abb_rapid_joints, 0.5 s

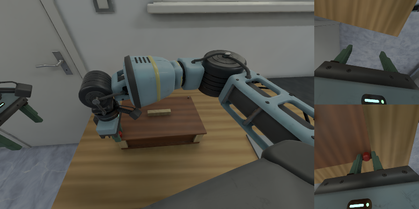R joints 119 7 -93 95 -87 87 10, 438 43 108, 0 0 -100, -97 22 0, 28. L joints 149 52 -118 108 -71 85 126, 475 284 192, -1 1 -100, -97 23 1, 81. Torso joints 416. Base. Head -18 45. Camera 186 -25 485, 67 -22 -71, -31 -95 0
T_ROB_R: MoveAbsJ [119.3,7.0,-92.6,94.6,-86.7,87.4,10.3], vmax, fine, tool0;
T_ROB_R: g_MoveTo 28.5;
T_ROB_L: MoveAbsJ [149.3,52.0,-117.7,107.6,-70.8,84.6,126.3], vmax, fine, tool0;
T_ROB_L: g_MoveTo 81.0;
Set_torso [415.7];
Set_base [0.0,0.0,0.0];
Set_head [-18.0,45.1];

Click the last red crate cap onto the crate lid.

T_ROB_R: MoveAbsJ [120.8,6.9,-91.4,94.3,-84.9,89.3,10.3], vmax, fine, tool0;
T_ROB_R: g_MoveTo 35.8;
T_ROB_L: MoveAbsJ [149.3,52.0,-117.7,107.6,-70.8,84.6,126.4], vmax, fine, tool0;
Set_base [-0.2,0.0,0.0];
